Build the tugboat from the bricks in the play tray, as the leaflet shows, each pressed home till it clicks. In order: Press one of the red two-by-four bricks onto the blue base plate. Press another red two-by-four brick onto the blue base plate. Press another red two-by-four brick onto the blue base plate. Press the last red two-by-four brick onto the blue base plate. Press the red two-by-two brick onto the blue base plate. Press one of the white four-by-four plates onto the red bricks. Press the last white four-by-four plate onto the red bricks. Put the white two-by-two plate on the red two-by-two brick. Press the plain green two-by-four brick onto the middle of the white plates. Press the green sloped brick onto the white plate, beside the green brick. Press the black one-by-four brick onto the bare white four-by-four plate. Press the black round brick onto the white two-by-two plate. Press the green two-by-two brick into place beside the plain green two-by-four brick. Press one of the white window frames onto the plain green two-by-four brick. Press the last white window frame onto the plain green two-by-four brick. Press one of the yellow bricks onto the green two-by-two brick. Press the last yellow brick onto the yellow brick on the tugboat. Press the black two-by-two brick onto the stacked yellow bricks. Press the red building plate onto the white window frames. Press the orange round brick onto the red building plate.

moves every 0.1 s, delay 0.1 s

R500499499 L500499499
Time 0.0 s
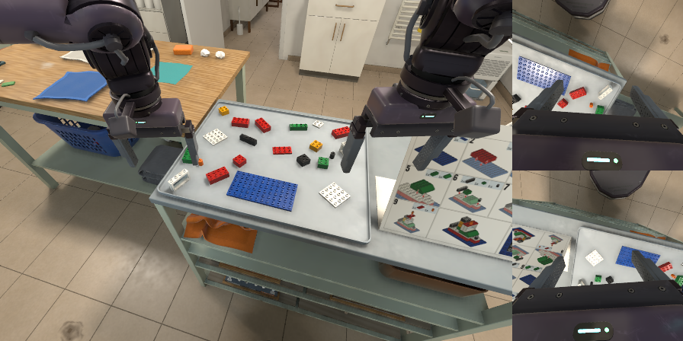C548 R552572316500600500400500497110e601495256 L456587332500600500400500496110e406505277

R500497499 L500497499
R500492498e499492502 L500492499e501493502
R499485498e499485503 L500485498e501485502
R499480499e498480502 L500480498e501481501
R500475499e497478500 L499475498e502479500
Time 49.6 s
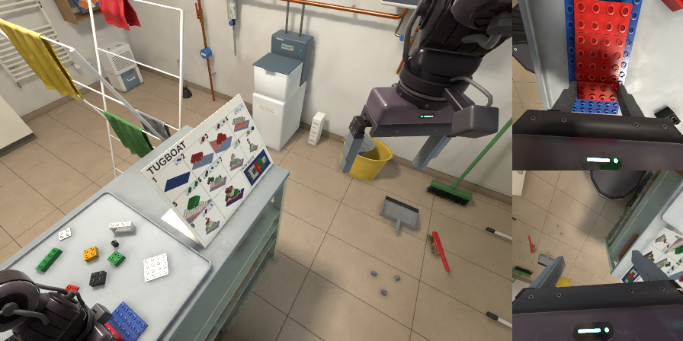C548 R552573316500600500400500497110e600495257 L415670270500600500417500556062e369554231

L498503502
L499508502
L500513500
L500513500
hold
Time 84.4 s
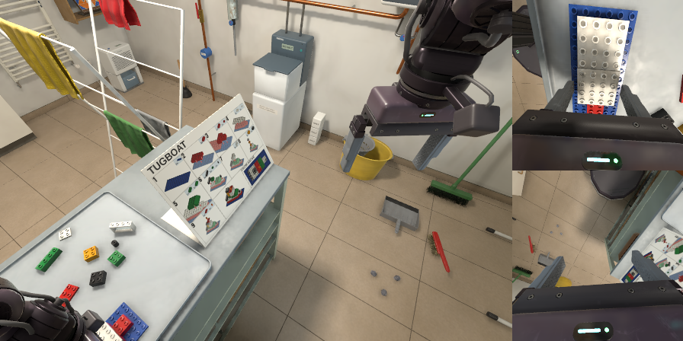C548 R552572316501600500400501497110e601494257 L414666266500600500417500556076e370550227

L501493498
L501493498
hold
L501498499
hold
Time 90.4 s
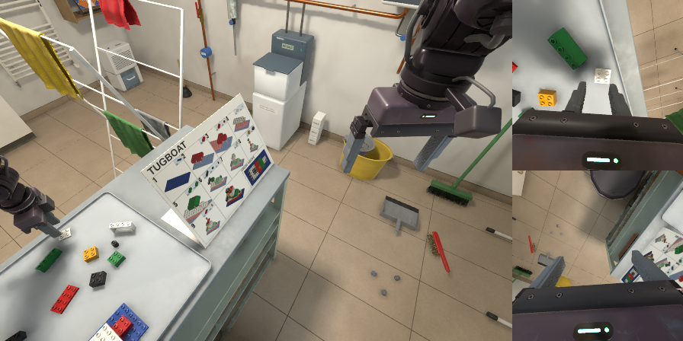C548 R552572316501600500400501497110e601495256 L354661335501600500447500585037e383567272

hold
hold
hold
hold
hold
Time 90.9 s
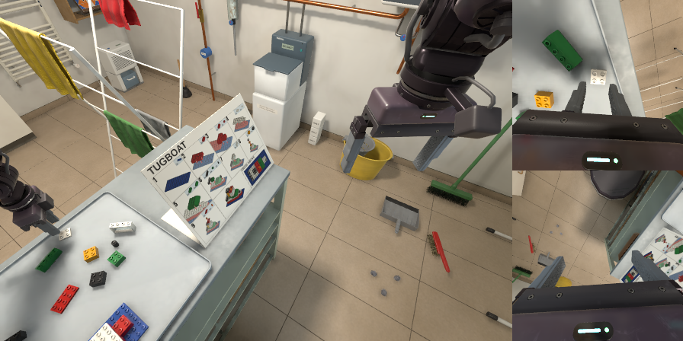C548 R552572316501600500400501497110e601495256 L353661337500600500448500585037e384567275

hold
L501503498
L501508498
L501514498500499500500
L501519498
L501519499
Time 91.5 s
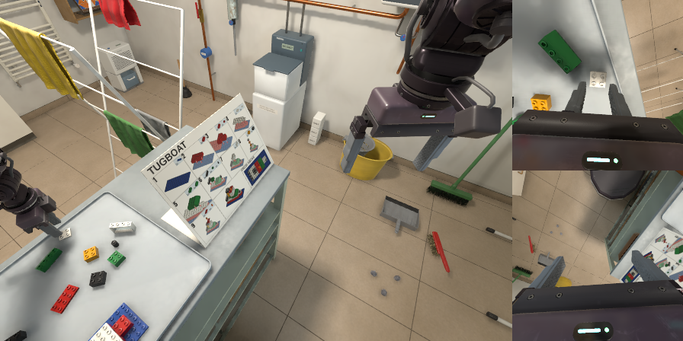C548 R552572316501600500400501497110e601495256 L352665337500600500447500585037e386569276

L502516499
L502510499
L502505498
L502501497
L502499497
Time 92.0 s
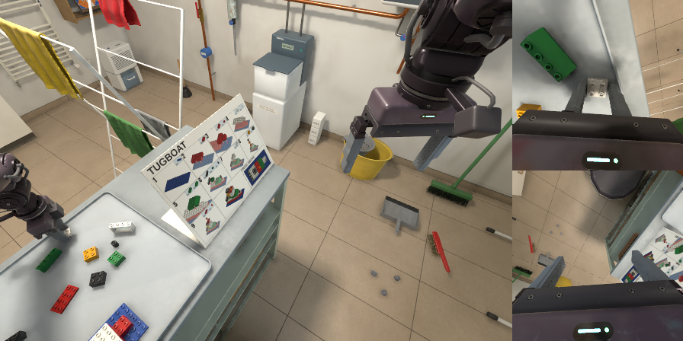C548 R552572316501600500400501497110e601495256 L352674337500600500447500585037e393575282

hold
hold
hold
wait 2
L503497497
hold
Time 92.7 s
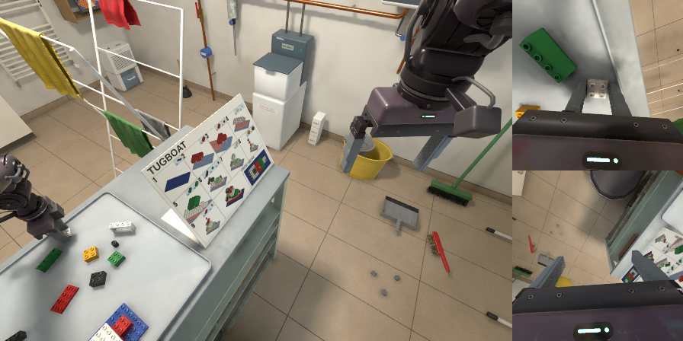C548 R552572316501600500400501497110e601495256 L352674337500600500447500585037e393575282

hold
hold
hold
L503498498500500500463
hold
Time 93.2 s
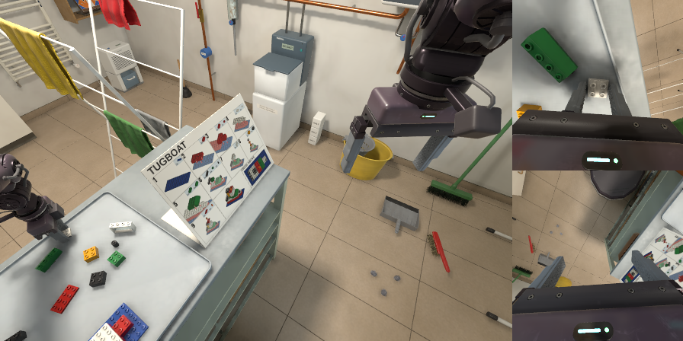C548 R552572316501600500400501497110e601495256 L352674337500600500447500585037e392574281

hold
hold
hold
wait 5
L502495498
L502490497
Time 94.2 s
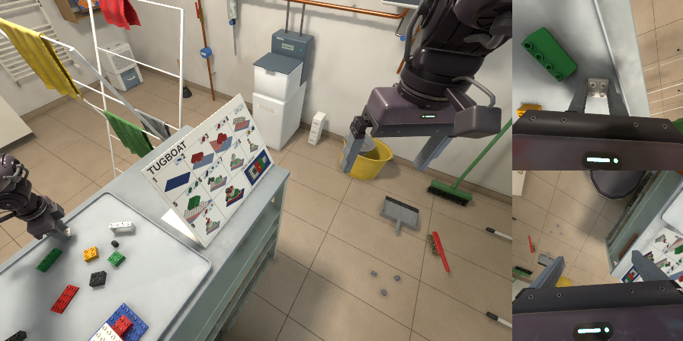C548 R552572316501600500400501497110e601495256 L352673337500600500447500585031e392574281

L506484494
L511476489500499500500
L517474484501497500500
L525480477501496500500
L532487473500495499500
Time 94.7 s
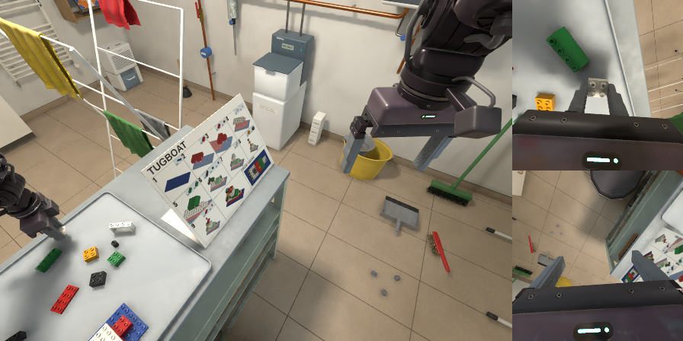C548 R552572315501600500400501497110e601495256 L356664333499600500445499583031e381568267

L537493470500494499500
L541497467500494499500
L542499465500494499500
L541500465499493499500
L541500465499493499500
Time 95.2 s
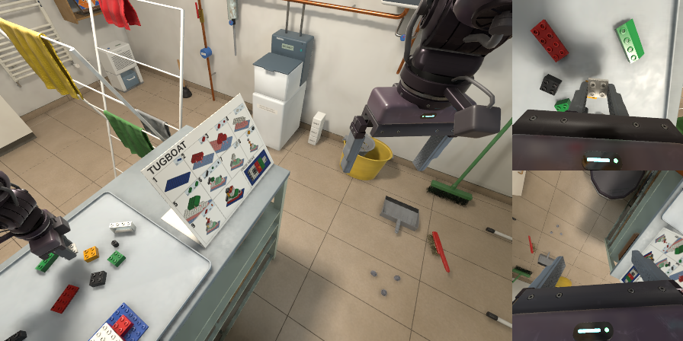C548 R552572316501600500400501497110e601495256 L376661316499600501436499577031e372562247

L541500465500494500500
L541500465500494500500
L540499465500493499500
L540499466500493499500
L540500465500493500500
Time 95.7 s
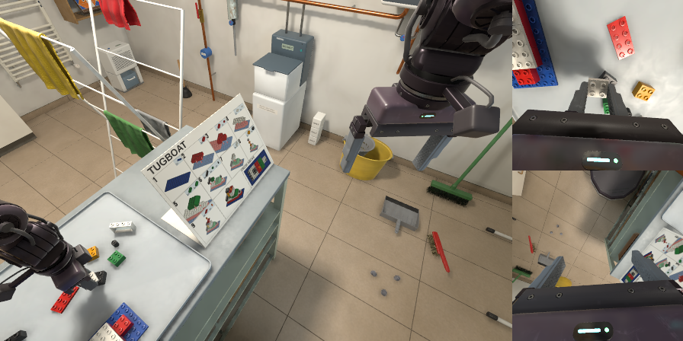C548 R552572316501600500400501497110e601494256 L398661297500600501426499567031e370557237

L538500466500494500500
L536500468499494499500
L530501474500495499500
L523503480500497500500
L515504487500498500500
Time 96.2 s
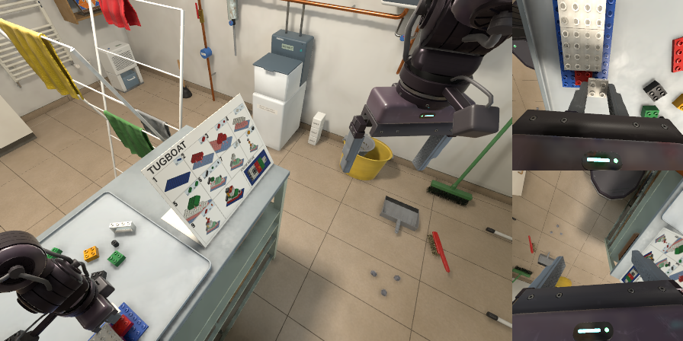C548 R552572316501600500400501497110e601494257 L417661280500600501418500558031e370556235

L508505493
L503504497500499500500
hold
hold
hold
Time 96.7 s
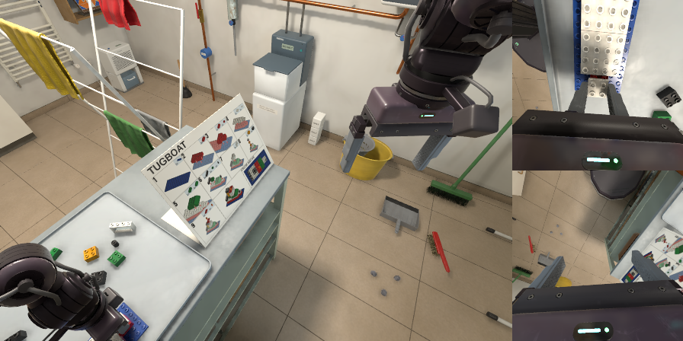C548 R552572316501600500400501497110e601494257 L421663276500600500417500556031e370558236

hold
hold
L500500500
L499501500
hold
L500499499
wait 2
L501503500
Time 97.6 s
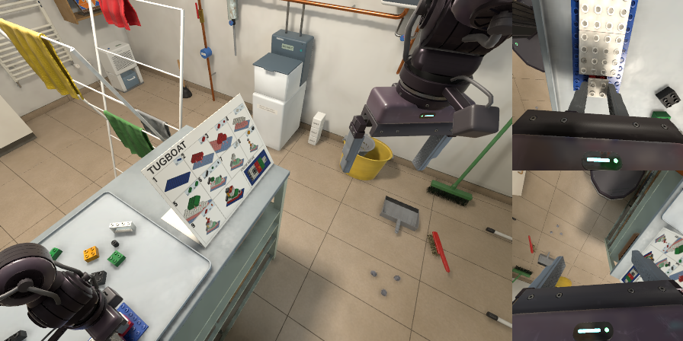C548 R552572316501600500400501497110e601495257 L421664277500600500417500556031e370558236

L501507500
L501507499
L500505499
L498502499
L496500498
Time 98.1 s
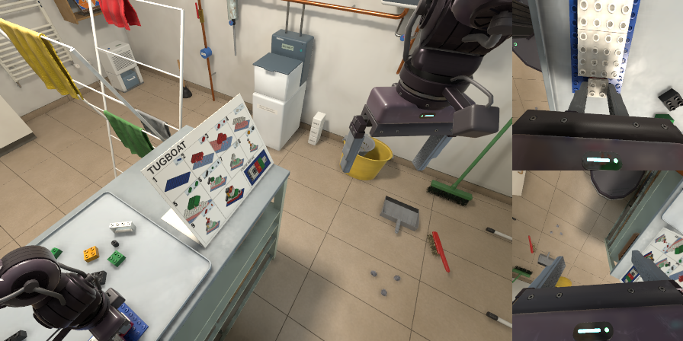C548 R552572316501600500400501497110e601495257 L421666277500600500417500556031e370559237

L499500496
L504501496
L502501499
L497503503
L498508502500500499500
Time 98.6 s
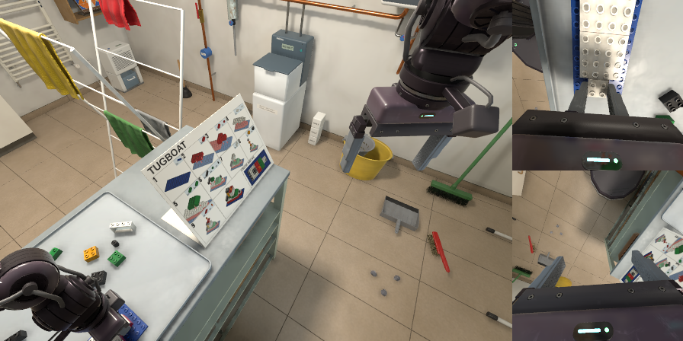C548 R552572316501600500400501497110e601495257 L421666276500600500417500556031e370559237

L500514500
L500515499
L501513499501500500500
L501509499500500501500
L501508499498500501500
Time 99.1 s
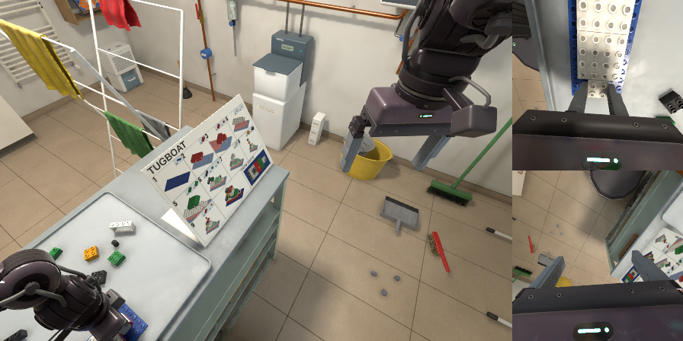C548 R552573317500600500400500497110e600495258 L420668277499600501417499556031e369559238

L501504499499500499500
L501500499
L501499499
hold
L502500499500500499500
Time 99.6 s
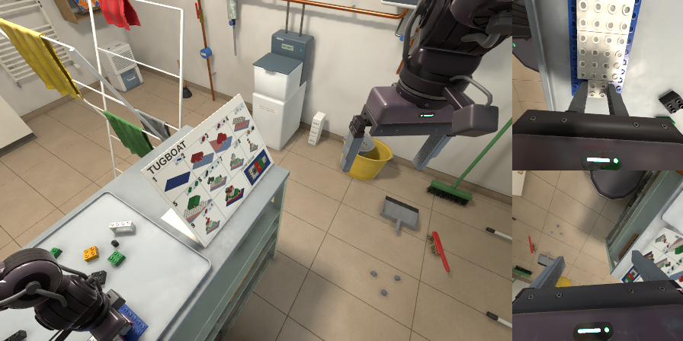C548 R552572316501600500400501497110e601494257 L421668276499600500417499556031e370560237

hold
hold
L502500499500500499540
L501500499500500499540
L501500499500500499540
L501500499500500500540
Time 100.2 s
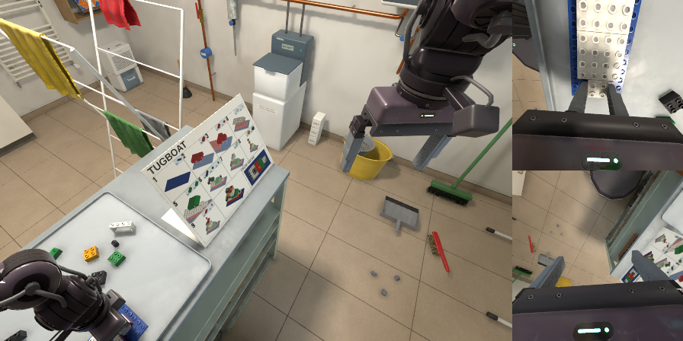C548 R552572316501600500400501497110e601494257 L421668276499600501417499556031e370559237

L501499499500500500534
L501499499
hold
hold
hold
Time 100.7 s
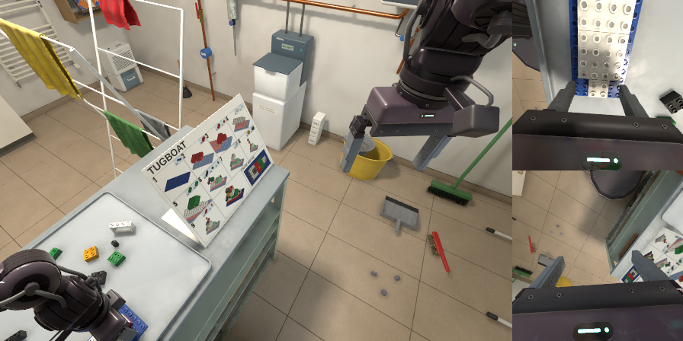C548 R552572316501600500400501497110e601494257 L421668276500600501417500556071e370559237

hold
hold
L500499499
L500498499
L500494499
L498489496
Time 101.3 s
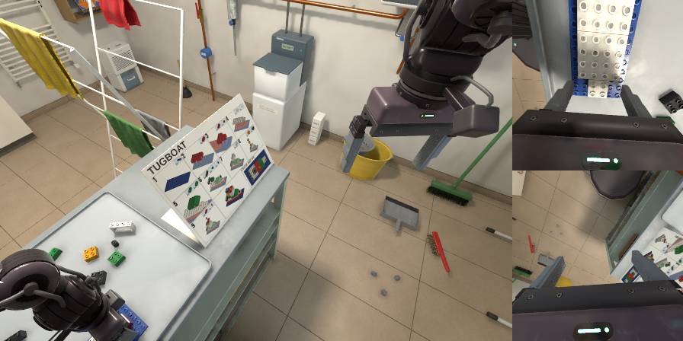C548 R552572316501600500400501497110e601494257 L421667276500600500417500556077e370559237

L490487487500499500500
L479487478500498500500
L471491469500497500500
L466496463500497500500
L464498463500497500500e511463466
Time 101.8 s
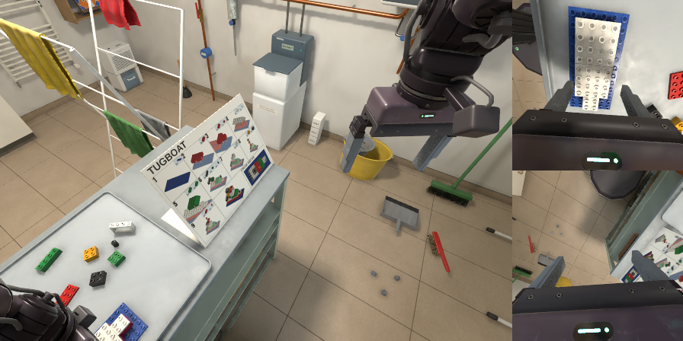C548 R552572316501600500400501497110e601494257 L410662265500600500415500553077e370546225

L464499463500497500500
L465500463500497500500
L464500463500497500500
L464499463500497500500
L464499462500497500500
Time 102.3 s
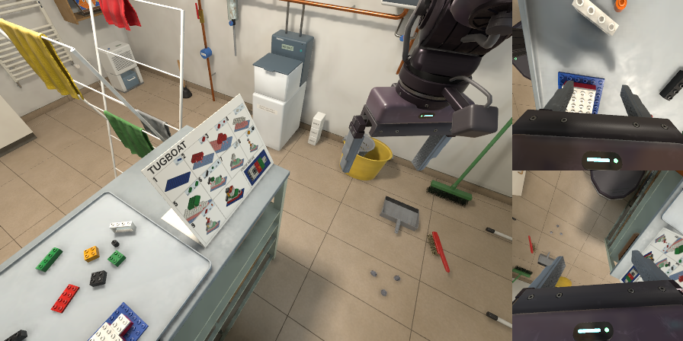C548 R552572316501600500400501497110e601495257 L389662245500600500412500548077e377527211

L464499462500497500500e510487489
L465499463500497500500
L466500465500497500500
L468500467500497500500
L474499472500497500500
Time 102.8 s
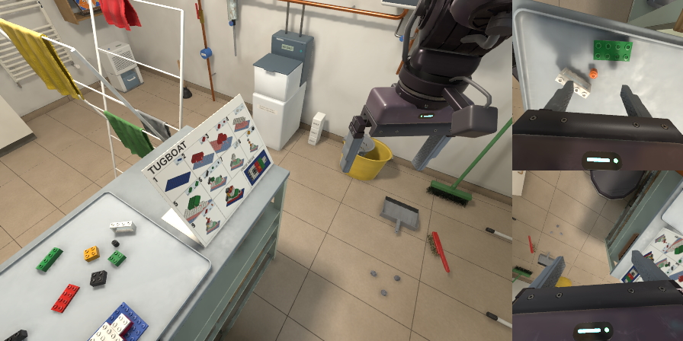C548 R552573316501600500400501497110e601495257 L369662225500600500410500543077e382520206

L480499478500498501500
L487499485
L493499491
L497499496
L500500498500499500500
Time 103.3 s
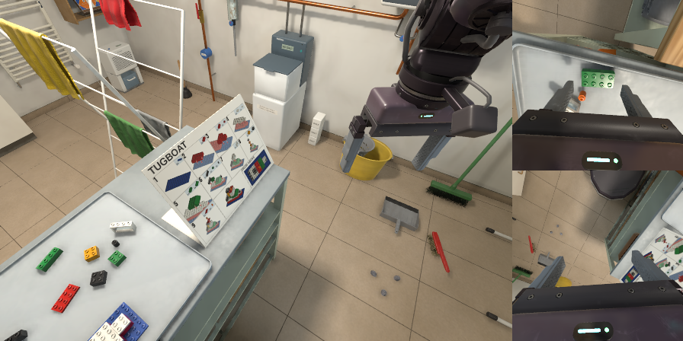C548 R552573316501600500400501497110e601495257 L360662217500600500409500541077e383520206

hold
hold
L501503499
L502507499
L501513500
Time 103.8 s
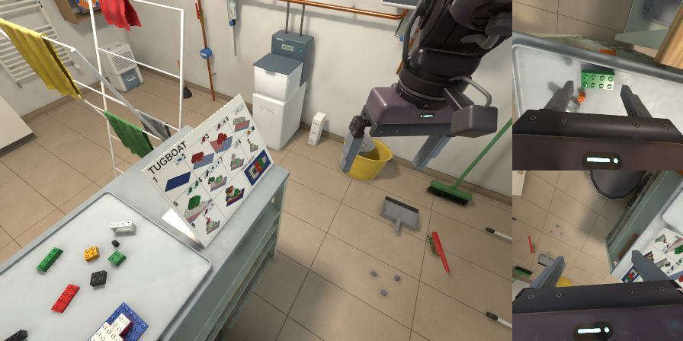C548 R552573316501600500400501497110e601495257 L360663216500600500408500540077e382521206

L500517500
L501517500
L501514499
L502510499
L501505499
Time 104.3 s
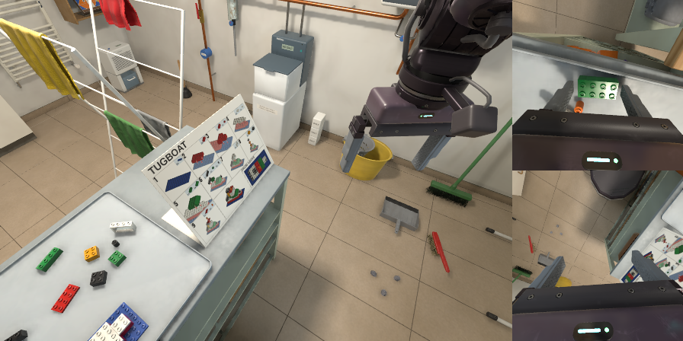C548 R552573316501600500400501497110e601495257 L360672216500600500408500540077e378528209

hold
hold
hold
L501499500500500500460
L501500500500500500460
L501500499500500500460
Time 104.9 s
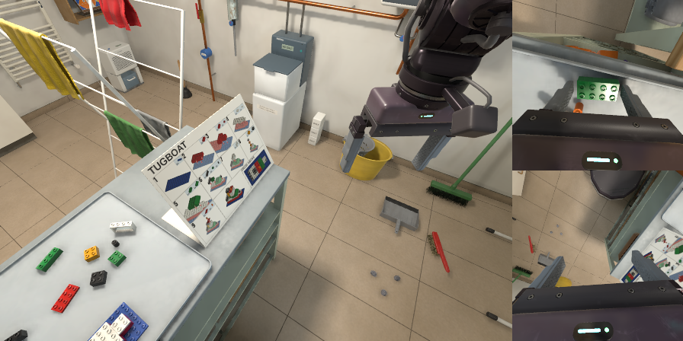C548 R552573316501600500400501497110e601495257 L360673217500600500408500540077e378529209

hold
L501499499500500500460
L501499499500500500490
L501499499500500500490
L501498499500500500490
L501497499
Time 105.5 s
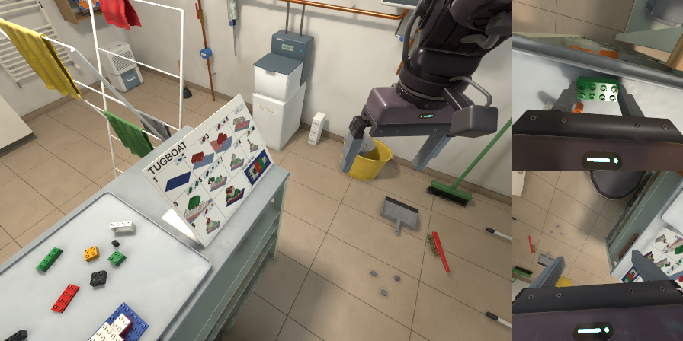C548 R552573316501600500400501497110e601495257 L360673217500600500408500540062e377529209

L501493499
L502488500
L507478504500501500500
L513470511e515476490
L525473520500502500500e514479491
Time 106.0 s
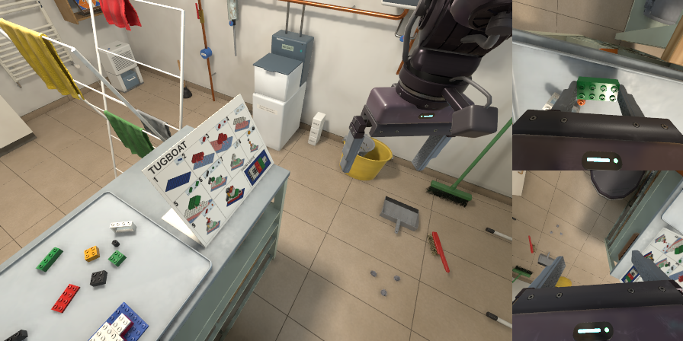C548 R552573316501600500400501497110e601495257 L362665218500600500409500541062e380524208

L535482529501504500500e509487496
L538491534500504500500e501497502
L539497535500504500500e496505503
L539500534500504500500
L540500534500504499500
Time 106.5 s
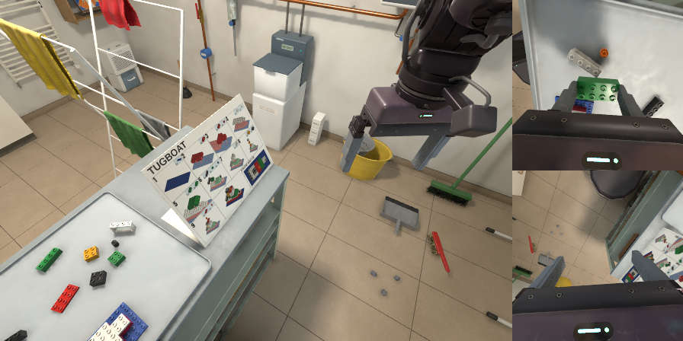C548 R552573316501600500400501497110e601494257 L381658236499600500412500547062e383519206

L539499535500504500500
L539499535501503500500
L539499533501503500500
L537500531500504500500
L530501526500503500500
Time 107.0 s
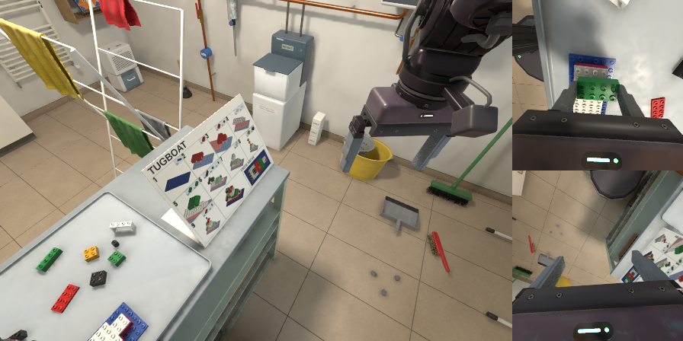C548 R552572316501600500400501497110e601495257 L403658255500600500415500553062e376529213

L522503519500502500500
L514505511
L508506505500501500500
hold
hold
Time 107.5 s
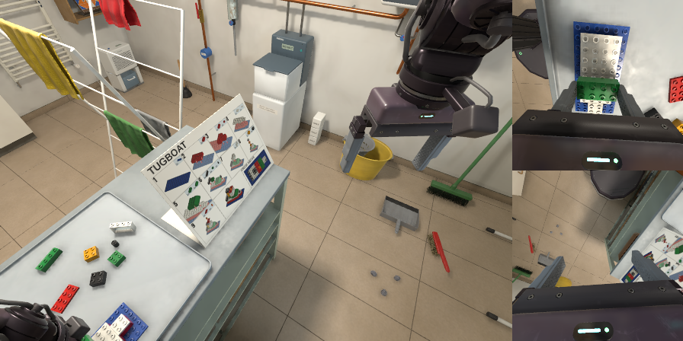C548 R552572316501600500400501497110e601495257 L412661263500600500417500556062e371542222

hold
hold
L501504499
L500508499
L500508499
L501506500
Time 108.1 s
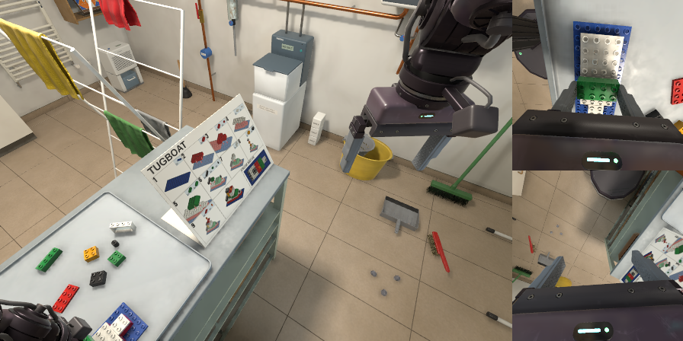C548 R552572316501600500400501497110e601495257 L412663263500600500417500556062e371543224

L502502501
L502499502
L500499500
L497499496
L500499495
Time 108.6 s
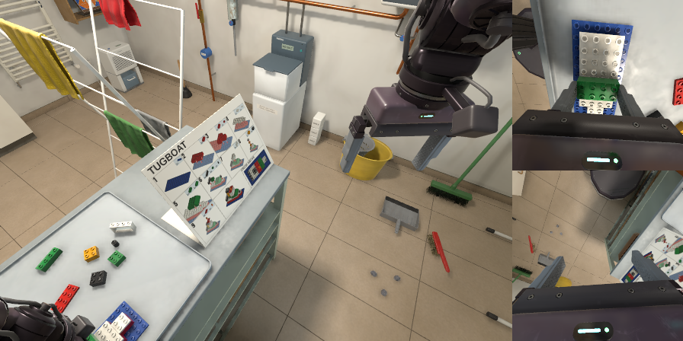C548 R552572316501600500400501497110e601495257 L412664264500600500417500556062e370544225

L506500496
L504500501
L499501504
L498507502
L499512499
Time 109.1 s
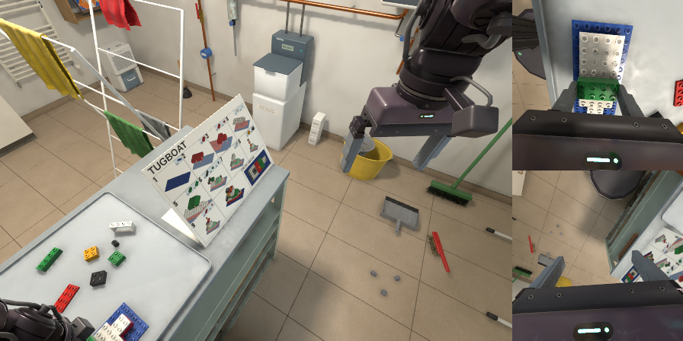C548 R552572316501600500400501497110e601495257 L412664263500600500417501556062e370545225

L500512499
hold
L500505499
L500501498
hold
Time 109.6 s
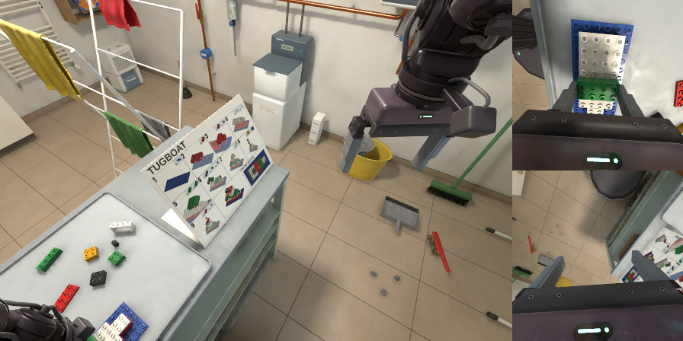C548 R552573316500600500400500497110e600495258 L411665263500600500417500556062e370545225

hold
L500500499
hold
L500500499500499500515
hold
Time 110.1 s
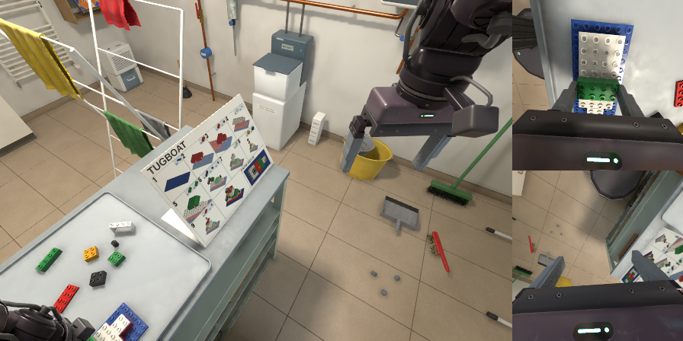C548 R552572316501600500400501497110e601495257 L412665263500600500417500556062e370545225

L500500499500500500500
hold
hold
L501500499
hold
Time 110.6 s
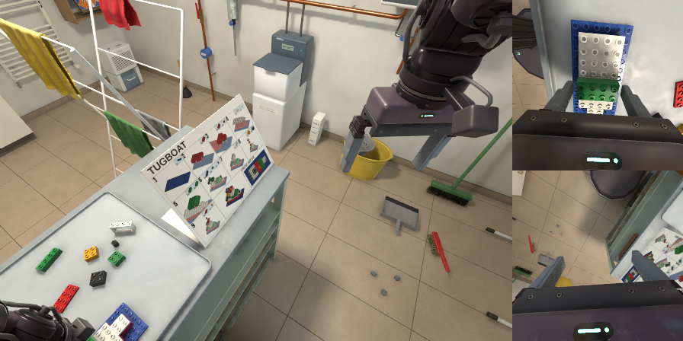C548 R552572316501600500400501497110e601495257 L412665263500600500417500555077e370545225

L501499499
L501498499
L501494499
L500488499
L500478499
L497471502500497500500
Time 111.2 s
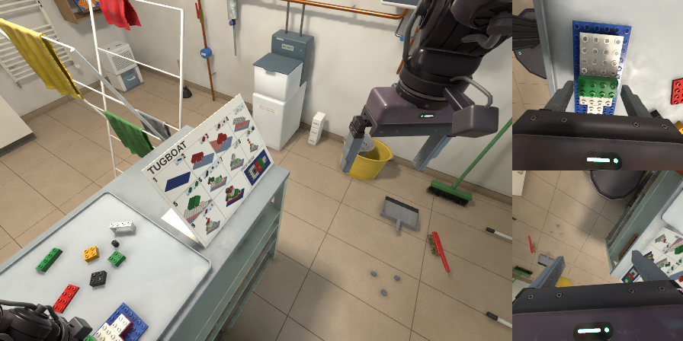C548 R552572316501600500400501497110e601495257 L412661263500600500417500556077e371543223

L484480514500485500500
L470493526500473500500e499507497
L464500532500468500500e497513504
L463501533500467500500
L463500532500467500500
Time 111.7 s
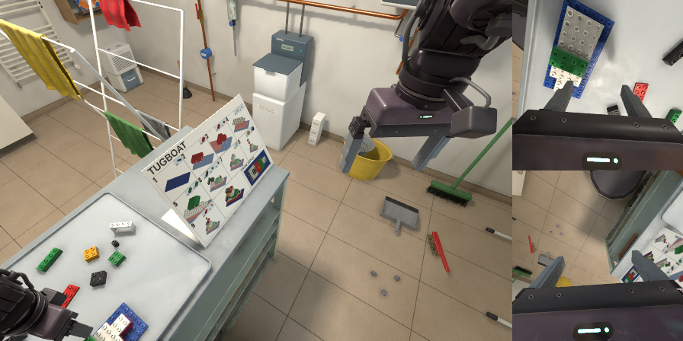C548 R552573316500600500400500497110e601495257 L398655275500600500401500517077e371541220

L464499532500467500500
L464499532500467500500
L464499531500468501500
L464499532500468501500
L464499532501467500500
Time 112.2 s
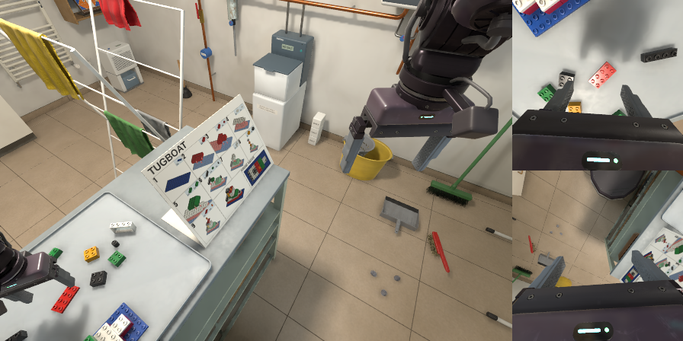C548 R552573316501600500400501497110e601495257 L377655293500600500411500455077e370549228

L464499532501467500500
L465499532500468501500
L467501530500470501500
L470504526500473501500
L477509520500479501500
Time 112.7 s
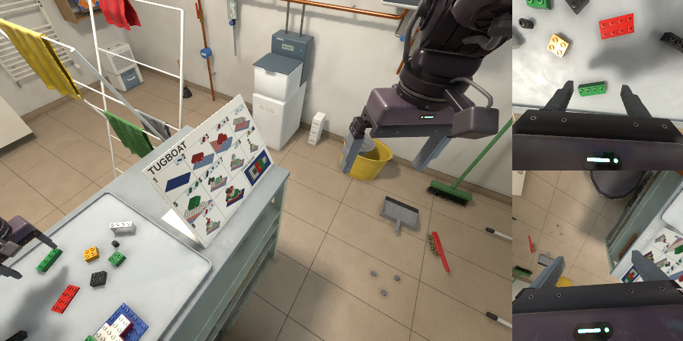C548 R552573316501600500400501497110e601495256 L357656311501600500454500411077e371559242

L484513513500486501500
L491512507501492501500
L497508502
L500503499
L501500498500500500500
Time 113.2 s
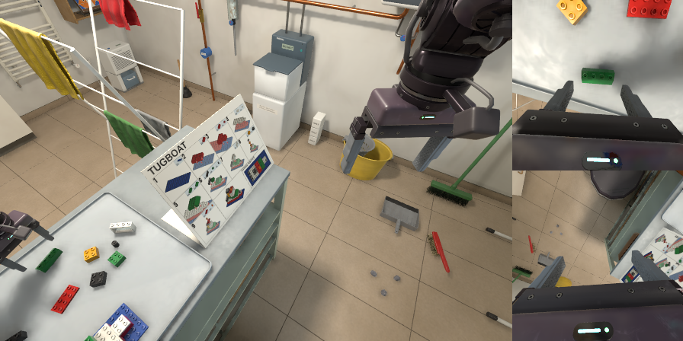C548 R552573316501600500400501497110e601495256 L351662317500600500472500404077e373566251

hold
hold
hold
hold
L502499499
L502498499
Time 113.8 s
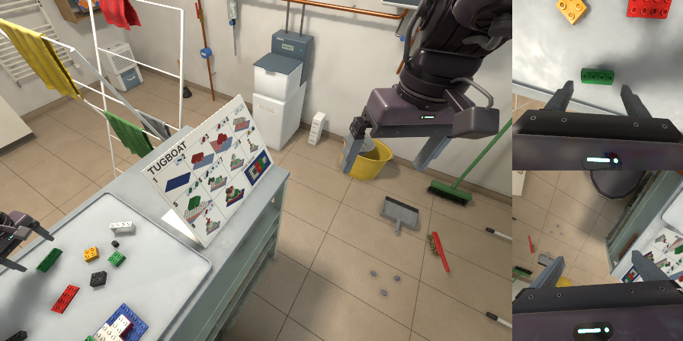C548 R552573316501600500400501497110e601495256 L351662317500600500472500404077e374566251

hold
hold
hold
L502503499
L502507499
L502513498
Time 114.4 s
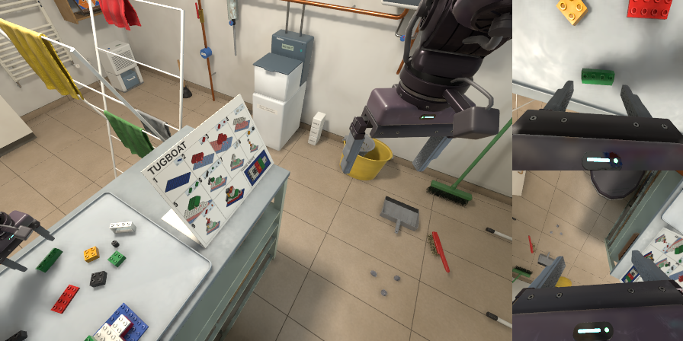C548 R552573316501600500400501497110e601495256 L351662317500600500472500404077e374566251

L501517499
L501517499
L501514499
L501509499
L502505499
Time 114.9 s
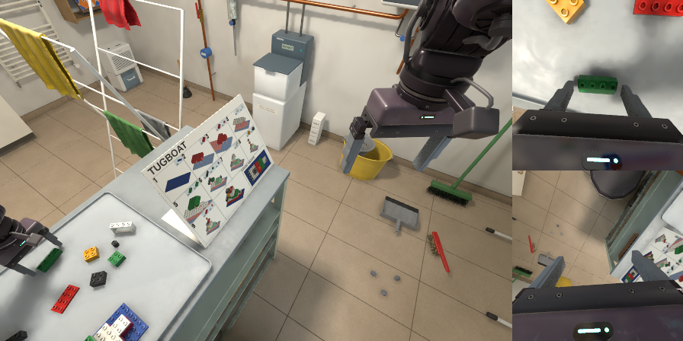C548 R552573316501600500400501497110e601495256 L351671317500600500472500404077e375570254

hold
hold
hold
L500499499500500500460
L500499499500500500460
L501499499500500500460
